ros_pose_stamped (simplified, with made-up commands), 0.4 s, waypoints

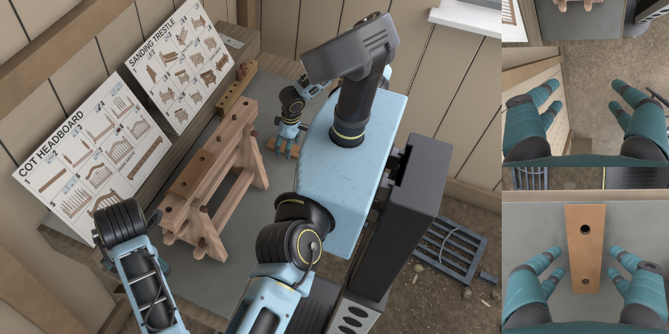R 281 -356 41, -1 0 -100, 1 100 0, 66, tips 19 -41 131, 19 41 131, -19 41 131, -19 -41 131. L 334 359 395, 10 -1 -99, -99 3 -10, 72, tips 19 44 131, 19 -44 131, -19 -44 131, -19 44 131. Base. Camera -14 578 1201, 26 -55 -80, -91 -42 0
right_pose: {position: {x: 0.2811, y: -0.3564, z: 0.0411}, orientation: {x: -0.003, y: -1.000, z: -0.001, w: 0.004}}
right_gripper: {position: 0.0665}
right_thumb: {thumb_x: 0.0185, thumb_y: -0.0412, thumb_z: 0.1310}
right_index: {index_x: 0.0186, index_y: 0.0414, index_z: 0.1311}
right_middle: {middle_x: -0.0186, middle_y: 0.0413, middle_z: 0.1308}
right_ring: {ring_x: -0.0186, ring_y: -0.0409, ring_z: 0.1314}
left_pose: {position: {x: 0.3342, y: 0.3592, z: 0.3946}, orientation: {x: -0.694, y: 0.718, z: -0.038, w: 0.033}}
left_gripper: {position: 0.0722}
left_thumb: {thumb_x: 0.0186, thumb_y: 0.0441, thumb_z: 0.1306}
left_index: {index_x: 0.0186, index_y: -0.0443, index_z: 0.1311}
left_middle: {middle_x: -0.0186, middle_y: -0.0439, middle_z: 0.1310}
left_ring: {ring_x: -0.0186, ring_y: 0.0444, ring_z: 0.1305}
base: {forward: 0.0000, left: 0.0000, turn_left: 0.000}

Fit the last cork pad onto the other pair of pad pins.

right_pose: {position: {x: 0.2797, y: -0.3564, z: 0.0278}, orientation: {x: -0.003, y: -1.000, z: -0.001, w: 0.003}}
right_gripper: {position: 0.0669}
right_thumb: {thumb_x: 0.0185, thumb_y: -0.0415, thumb_z: 0.1305}
right_index: {index_x: 0.0186, index_y: 0.0418, index_z: 0.1310}
right_middle: {middle_x: -0.0186, middle_y: 0.0419, middle_z: 0.1308}
right_ring: {ring_x: -0.0186, ring_y: -0.0408, ring_z: 0.1315}
left_pose: {position: {x: 0.3339, y: 0.3593, z: 0.3946}, orientation: {x: -0.694, y: 0.718, z: -0.038, w: 0.033}}
left_gripper: {position: 0.0727}
left_thumb: {thumb_x: 0.0186, thumb_y: 0.0443, thumb_z: 0.1306}
left_index: {index_x: 0.0186, index_y: -0.0445, index_z: 0.1311}
left_middle: {middle_x: -0.0186, middle_y: -0.0440, middle_z: 0.1310}
left_ring: {ring_x: -0.0186, ring_y: 0.0450, ring_z: 0.1304}
